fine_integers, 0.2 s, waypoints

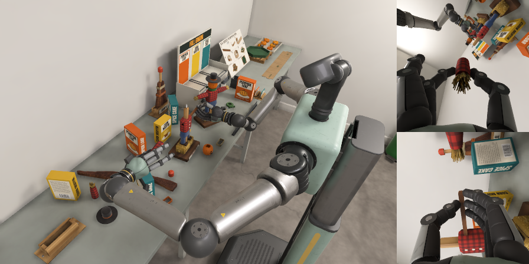R 645 -250 208, 100 6 -2, -2 2 -100, 4, tips 0 -13 144, 23 9 146, 0 9 146, -23 9 146. L 559 291 350, 2 -100 -8, 86 6 -51, 24, tips 0 21 144, 23 -78 145, 0 -20 146, -23 -86 142. Base. Camera 76 906 1095, 34 -70 -63, -87 -48 6
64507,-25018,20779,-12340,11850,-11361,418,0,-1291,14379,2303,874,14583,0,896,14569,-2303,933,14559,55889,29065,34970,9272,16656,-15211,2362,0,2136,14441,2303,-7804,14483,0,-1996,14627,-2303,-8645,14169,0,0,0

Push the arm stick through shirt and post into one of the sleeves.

64373,-22354,20797,-12330,11864,-11367,0,0,644,13453,2303,-168,14170,0,-271,14005,-2303,-230,14005,55894,29075,34939,9261,16663,-15226,853,0,735,13942,2303,-7769,14499,0,108,13823,-2303,-8868,13990,4,-7,4
